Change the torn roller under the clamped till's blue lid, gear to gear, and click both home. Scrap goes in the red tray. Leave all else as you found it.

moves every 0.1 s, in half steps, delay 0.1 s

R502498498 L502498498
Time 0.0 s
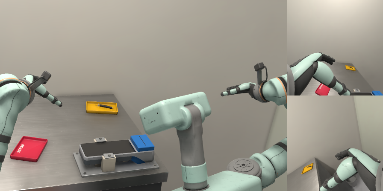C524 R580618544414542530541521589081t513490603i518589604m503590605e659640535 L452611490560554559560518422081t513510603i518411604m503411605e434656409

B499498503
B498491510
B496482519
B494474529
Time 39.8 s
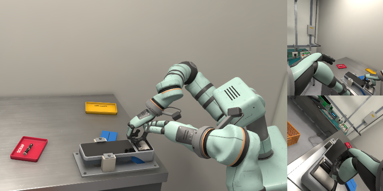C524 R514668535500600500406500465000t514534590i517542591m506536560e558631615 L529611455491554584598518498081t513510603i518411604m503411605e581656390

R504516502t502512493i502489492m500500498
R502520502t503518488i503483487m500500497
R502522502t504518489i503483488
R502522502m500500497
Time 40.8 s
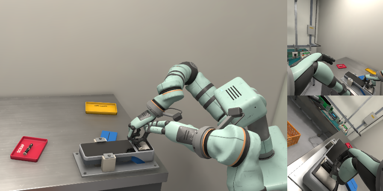C524 R514668535500600499407499464000t514534589i517542590m506537554e557631615 L529611455491554584598518498081t513510603i518411604m503411605e581656390

R485464523486508497500t498460514i498544514
R476464539476512497500t498457509i494546508m500500505
R470476549472514497500t499468501i496530499m500500505
R466488551472516497500t500485498i497511497
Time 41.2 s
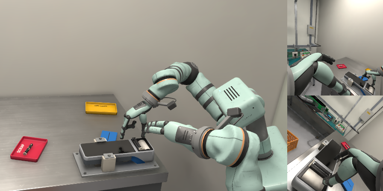C524 R509662540502599487404498471048t513499605i515583606m506537559e560633619 L529611455491554584598518498081t513510603i518411604m503411605e581656390

R462496552472518495500
R460504552472516495500t500497499
R462512550470516495500
R464518550470516495500i500501500
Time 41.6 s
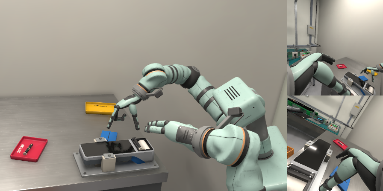C524 R500662550503594465401497484060t513490603i513588604m506537562e564640628 L529611455491554584598518498081t513510603i518411604m503411605e581656390

R466524547472516497500
R470532543472516497500
R477538535474516497500e515526519
R483538527478514497500
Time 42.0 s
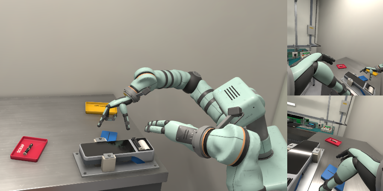C524 R493668559500583445400498496061t513489603i513589604m506537562e568648635 L529611455491554584598518498081t513510603i518411604m503411605e581656390

R491528516484510497500
R496518508490506498500
R500508504
R502502500498500500500
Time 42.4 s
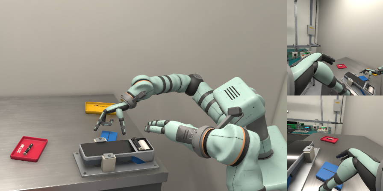C524 R490674562498577436400500503061t513489603i513589604m506537562e571651638 L529611455491554584598518498081t513510603i518411604m503411605e581656390

R502498500
hold
hold
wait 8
R502510500500502500500
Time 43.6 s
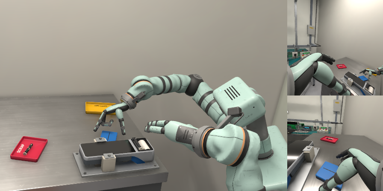C524 R490674562498576436400500503061t513489603i513589604m506537562e571652638 L529611455491554584598518498081t513510603i518411604m503411605e581656390

R502522500500504500500
R502522500
R502520500
R502510500
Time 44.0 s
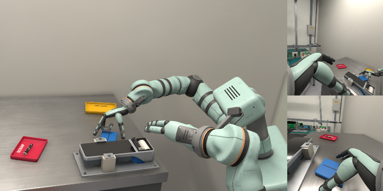C524 R490679562497577436400500505061t513489603i513589604m506537562e571653638 L529611455491554584598518498081t513510603i518411604m503411605e581656390

hold
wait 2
Rt500508501i500497501
Rt500513501i500492501
Rt500516501i500489501
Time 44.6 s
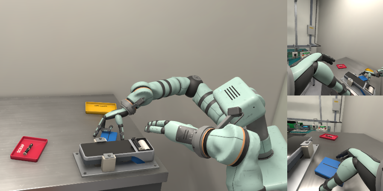C524 R490680562497577436400500505057t513493604i513588604m506537562e571653638 L529611455491554584598518498081t513510603i518411604m503411605e581656390

Rt500513500i500488500
Rt499511500i499487500
Ri499493500
Rt500503500i500498500
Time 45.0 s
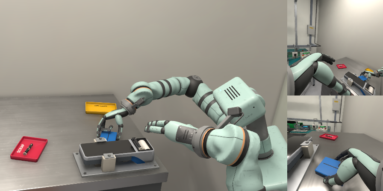C524 R490680562497577436400500505035t513508604i513574605m506537562e571653638 L529611455491554584598518498081t513510603i518411604m503411605e581656390

Rt501513499i501489500m500500499
Rt502524496i502478498m500500497
Rt503532493i503469495
Rt502531493m500500497
Rm500500497
hold
R502486500t503529493i502471495m500500497
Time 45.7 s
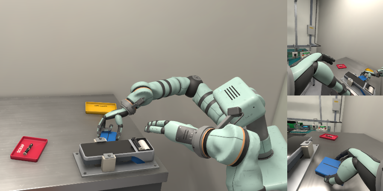C524 R490680562497577436400500505032t513510604i513572605m506537558e571653638 L529611455491554584598518498081t513510603i518411604m503411605e581656390

R504470498500496500500t502527494i501473496
R510448494500490502500t502525495i501475496m500500498
R515432487500486500500t502523496i501476497m500500498
R527422477500482500500t502522496i502477497m500500498
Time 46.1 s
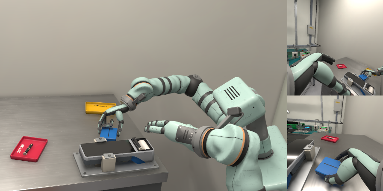C524 R491674561499577436400500501032t513510604i512573605m506537556e571652638 L528611455491554584598518498081t513510603i518411604m503411605e581656390

R539422466500478500500i502478497m500500498
R550436454500478500500t501521497i502478498m500501498
R560454444500478500500i502479498
R568476439500478500500
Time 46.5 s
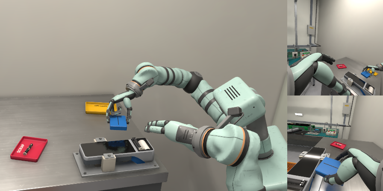C524 R499658554509577437401500486032t513510604i512573605m506537553e569647635 L529611455491554584598518498081t513510603i518411604m503411605e581656390

R570498437498478500500t501523496i502477497e492496492
R562516443498480500500t502525495i502475497e492500494
R548526456500482498500t502526494i502473496
R533524473500488498500t502527494i503472496
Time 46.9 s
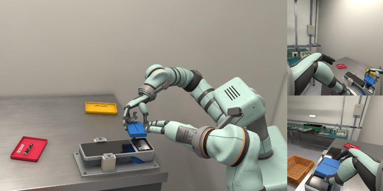C524 R514657541519577439404500470033t513510605i513573605m506538553e568646634 L529611455491554584598518498081t513510603i518411604m503411605e581656390

R519518487498492500500i503472495
R508510496t502527494
R504504500i502473495
Rt502526495i502474496
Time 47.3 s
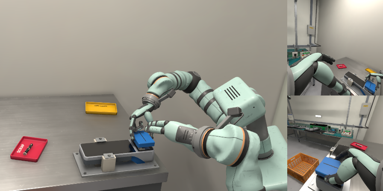C524 R518662537523576440407500464033t513510605i513573605m506538553e567647634 L529611455491554584598518498081t513510603i518411604m503411605e581656390

Rt502525495
Rt502524495i501476497
Rt502523496i501477497
R502498500t502522496i501478497
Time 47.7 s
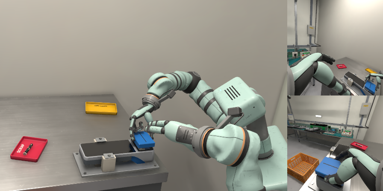C524 R518662536523576440407500464033t513510605i514573605m506538553e567647634 L529611455491554584598518498081t513510603i518411604m503411605e581656390

R502504502500502498500
R504508502
R504508502500502500500
R502508502
